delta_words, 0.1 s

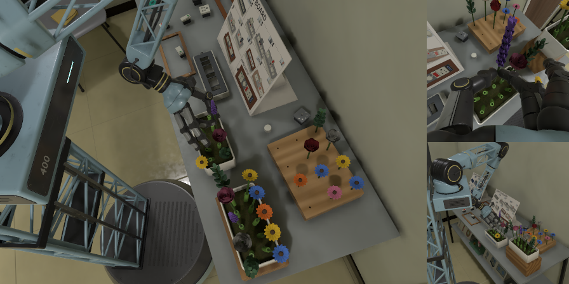R -145 891 506, 68 67 -31, -34 -9 -93, 0, tips 0 -13 175, 30 99 174, 0 10 178, -30 100 174. Camera 1094, -14 90 42, 99 16 0

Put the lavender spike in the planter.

R left 1 down 2 tipaway 0t500504498m500495498
